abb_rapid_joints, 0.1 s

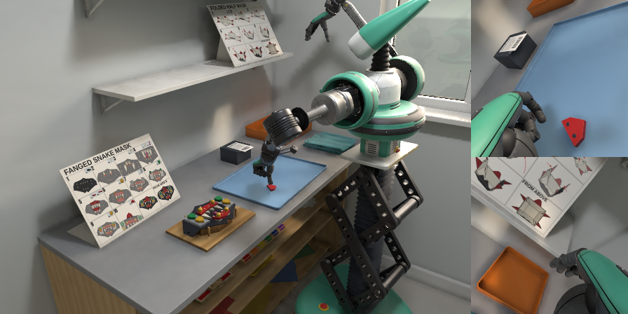R joints 106 53 -53 79 -104 104 -164, 509 -333 570, 0 0 -100, 99 10 0, 96, tips 15 -12 123, 21 106 124, 4 106 125, -13 107 122, -28 104 102. L joints 74 86 -113 127 37 -26 38, 339 250 52, -1 -2 -100, -86 51 0, 30, tips 16 -16 107, 16 -78 108, 6 -44 74, -10 -40 66, -22 -39 59. Torso joints 349. Base. Camera -637 1414 827, 65 -65 -40, -71 -70 -2
T_ROB_R: MoveAbsJ [105.9,52.8,-52.6,79.3,-104.1,104.2,-164.2], vmax, fine, tool0;
T_ROB_R: g_MoveTo 96.0;
T_ROB_R: Set_thumb [15.0,-12.0,123.1];
T_ROB_R: Set_index [21.1,105.7,124.2];
T_ROB_R: Set_middle [4.0,106.3,125.3];
T_ROB_R: Set_ring [-12.5,106.7,121.6];
T_ROB_R: Set_little [-28.2,104.4,102.2];
T_ROB_L: MoveAbsJ [74.0,86.1,-113.2,127.2,36.8,-25.7,38.0], vmax, fine, tool0;
T_ROB_L: g_MoveTo 30.3;
T_ROB_L: Set_thumb [15.8,-15.7,107.0];
T_ROB_L: Set_index [15.8,-78.3,107.6];
T_ROB_L: Set_middle [6.3,-43.7,73.9];
T_ROB_L: Set_ring [-9.8,-40.2,66.0];
T_ROB_L: Set_little [-21.7,-39.3,59.4];
Set_torso [349.3];
Set_base [0.0,0.0,0.0];

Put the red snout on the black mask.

T_ROB_R: MoveAbsJ [105.7,52.9,-52.6,79.6,-104.1,104.1,-164.1], vmax, fine, tool0;
T_ROB_L: MoveAbsJ [71.4,79.8,-115.1,126.0,18.6,-28.9,58.9], vmax, fine, tool0;
T_ROB_L: g_MoveTo 30.5;
T_ROB_L: Set_thumb [16.1,-15.5,106.7];
T_ROB_L: Set_index [15.4,-78.9,106.9];
T_ROB_L: Set_middle [6.3,-44.0,73.6];
T_ROB_L: Set_ring [-9.9,-40.2,65.2];
T_ROB_L: Set_little [-21.5,-39.3,59.5];
Set_torso [350.3];
Set_base [-0.2,-0.2,0.0];
